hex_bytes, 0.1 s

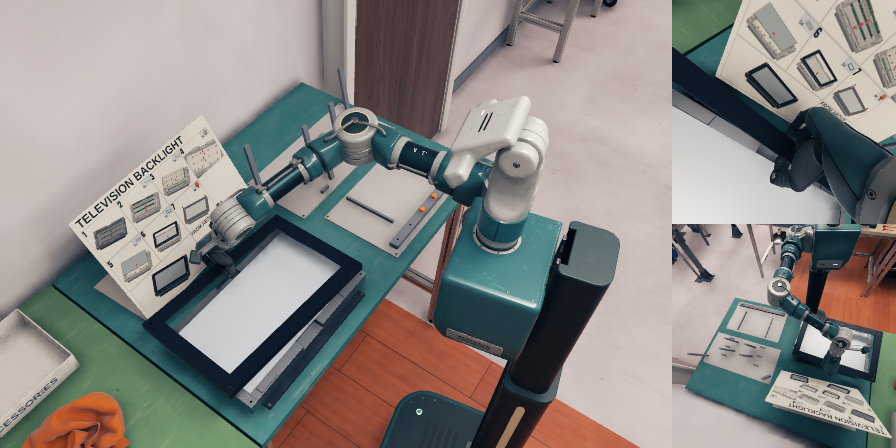R -277 1138 823, 16 98 -13, -79 21 58, 17, tips 17 24 107, 17 68 108, 7 45 62, -10 43 56, -22 42 51. Base. Camera 1205, -1 76 65, 100 1 0

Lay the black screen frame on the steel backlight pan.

7F87FB81C8067D37EDFB0800800800800800800800800800800800800800800800800800800
